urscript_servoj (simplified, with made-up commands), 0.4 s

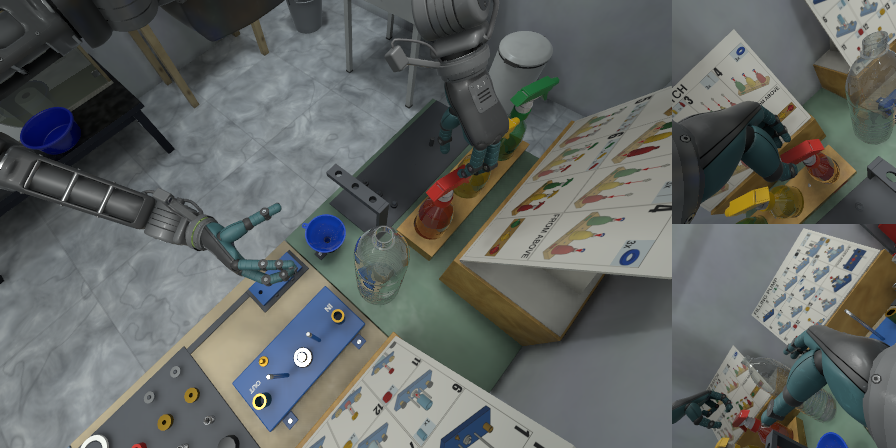R joints 79 97 -123 121 -99 -40 -101, 457 -341 232, 52 86 4, 86 -52 0, 95, tips 15 -8 124, 21 101 126, 4 102 125, -13 102 121. L joints 93 15 -91 86 63 -73 63, 593 -53 265, -5 2 -100, -98 21 5, 35, tips 15 -21 125, 24 -72 126, 6 -71 125, -10 -40 65. Torso joints 379. Base. Camera 693 -392 710, -34 24 -91, 73 68 -9
right: servoj([1.3736, 1.6943, -2.1442, 2.1116, -1.7316, -0.7043, -1.7695])
right: rq_move(4)
right: set_thumb([0.015, -0.008, 0.124])
right: set_index([0.021, 0.101, 0.126])
right: set_middle([0.004, 0.102, 0.125])
right: set_ring([-0.013, 0.102, 0.121])
left: servoj([1.6258, 0.2635, -1.5926, 1.5058, 1.0935, -1.2777, 1.1046])
left: rq_move(162)
left: set_thumb([0.015, -0.021, 0.125])
left: set_index([0.024, -0.072, 0.126])
left: set_middle([0.006, -0.071, 0.125])
left: set_ring([-0.010, -0.040, 0.065])
set_torso([0.379])
set_base([0.000, 0.000, 0.0000])

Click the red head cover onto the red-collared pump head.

right: servoj([1.3734, 1.6935, -2.1444, 2.1105, -1.7315, -0.7050, -1.7692])
right: set_thumb([0.016, -0.009, 0.124])
left: servoj([1.6931, 0.4405, -1.5629, 1.7923, 1.1422, -1.3703, 1.1827])
left: rq_move(163)
left: set_ring([-0.010, -0.041, 0.066])
